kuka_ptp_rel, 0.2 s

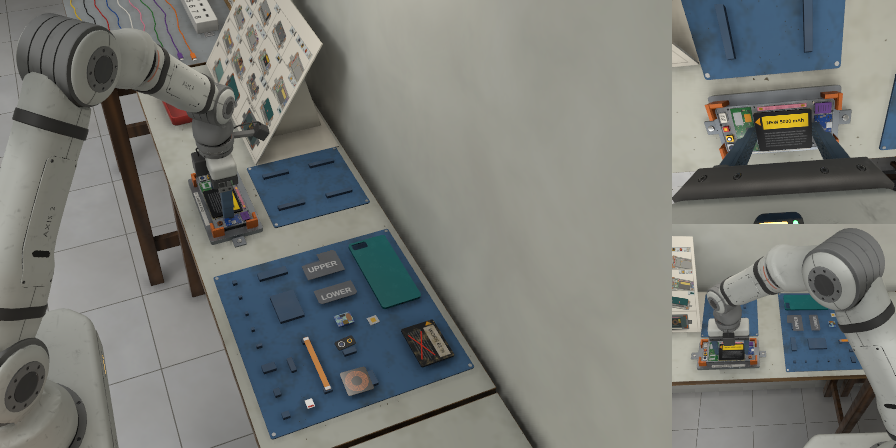R joints -47 38 99 0 44 45, 440 403 33, -1 -1 -100, 3 -100 1, 78. Torso joints 440. Camera 291 -598 965, 26 66 -71, 94 -35 2

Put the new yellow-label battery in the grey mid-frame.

PTP_REL {A1 0.00, A2 -0.05, A3 -0.01, A4 0.02, A5 0.03, A6 -0.04}
GRIP(93.1)
